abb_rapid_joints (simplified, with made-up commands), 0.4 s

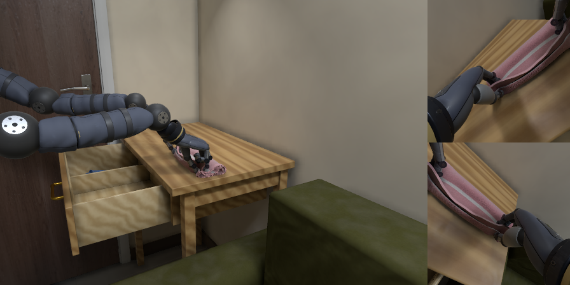R joints 55 16 -38 49 33 -49 9, 765 -195 819, 12 2 -99, 98 15 12, 3, tips 16 47 123, 23 65 125, 6 64 124, -10 40 62, -21 39 56. L joints 57 -8 -32 37 5 -51 26, 760 18 820, 12 -2 -99, -99 10 -12, 4, tips 15 -46 123, 23 -65 125, 6 -65 124, -9 -40 62, -21 -39 56. Torso joints 672. Base. Camera 469 -963 1144, 40 87 -28, 91 -42 0
T_ROB_R: MoveAbsJ [54.9,15.6,-38.3,48.8,32.7,-49.3,9.4], v10, fine, tool0;
T_ROB_R: g_MoveTo 2.8;
T_ROB_R: Set_thumb [15.7,46.7,123.2];
T_ROB_R: Set_index [23.0,64.6,124.8];
T_ROB_R: Set_middle [6.0,64.4,124.3];
T_ROB_R: Set_ring [-9.8,40.2,62.3];
T_ROB_R: Set_little [-21.0,39.2,55.7];
T_ROB_L: MoveAbsJ [57.1,-7.7,-32.0,37.4,5.5,-51.0,25.6], v10, fine, tool0;
T_ROB_L: g_MoveTo 3.6;
T_ROB_L: Set_thumb [15.1,-46.5,123.2];
T_ROB_L: Set_index [23.2,-65.1,125.3];
T_ROB_L: Set_middle [6.0,-65.1,124.5];
T_ROB_L: Set_ring [-9.4,-40.1,61.9];
T_ROB_L: Set_little [-20.7,-39.4,56.0];
Set_torso [671.5];
Set_base [0.0,0.0,0.0];

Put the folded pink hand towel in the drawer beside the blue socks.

T_ROB_R: MoveAbsJ [55.2,15.5,-38.3,48.0,33.0,-49.8,8.9], v10, fine, tool0;
T_ROB_R: g_MoveTo 0.0;
T_ROB_R: Set_thumb [18.7,72.6,109.3];
T_ROB_R: Set_index [21.3,50.4,120.4];
T_ROB_R: Set_middle [5.4,50.6,119.3];
T_ROB_R: Set_ring [-9.7,41.1,57.2];
T_ROB_R: Set_little [-20.9,40.0,52.1];
T_ROB_L: MoveAbsJ [57.4,-7.6,-32.0,37.1,5.9,-51.7,25.2], v10, fine, tool0;
T_ROB_L: g_MoveTo 0.5;
T_ROB_L: Set_thumb [18.7,-72.8,108.5];
T_ROB_L: Set_index [21.0,-48.4,119.8];
T_ROB_L: Set_middle [5.4,-51.5,119.1];
T_ROB_L: Set_ring [-9.5,-40.9,57.1];
T_ROB_L: Set_little [-21.1,-40.5,52.5];
Set_base [-0.2,0.0,0.0];
